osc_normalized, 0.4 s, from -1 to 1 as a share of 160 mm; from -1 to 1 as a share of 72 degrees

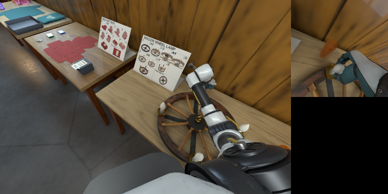R 446 -569 910, -1 2 -100, 20 -98 -2, 26, tips 16 27 124, 24 67 125, 6 68 125, -9 41 57, -21 41 51. Base. Camera 68 -30 1503, 58 -21 -78, -34 -94 0

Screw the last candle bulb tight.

[-0.003, 0.000, -0.006, -0.007, 0.006, -0.548, 0.77, 0.000, 0.000, 0.000, 0.000, 0.000, 0.000, 0.000, 0.000, 0.000, -0.004, 0.013, -0.008, -0.003, 0.008, -0.007, 0.000, 0.000, 0.000]
